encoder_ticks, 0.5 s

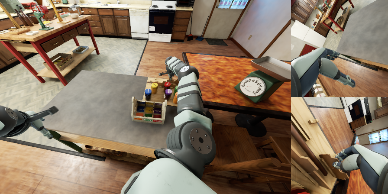R joints 107 68 39 42 49 3 -54, 397 -763 71, -23 -12 -97, 51 -86 -1, 2, tips 13 32 105, 20 47 105, 6 46 106, -9 34 55. L joints 153 7 47 109 45 -13 7, 499 48 280, 0 0 -100, -100 0 0, 81, tips 13 10 103, 18 -89 104, 3 -89 105, -11 -90 102. Torso joints 668. Base. Head -50 48. Camera 104 -63 640, 43 -51 -75, -77 -64 0
3267,2820,2495,2521,2605,2087,1431,2,13,32,105,20,47,105,6,46,106,-9,34,55,3788,2132,2582,3291,2565,1903,2127,81,13,10,103,18,-89,104,3,-89,105,-11,-90,102,668,0,0,2048,1480,2594

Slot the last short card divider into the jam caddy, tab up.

3418,2840,2471,2578,2682,2136,1367,0,14,43,102,19,43,104,5,40,104,-9,34,53,3789,2132,2582,3292,2565,1903,2127,81,13,10,103,18,-89,104,3,-89,105,-11,-90,102,668,0,0,2048,1480,2594
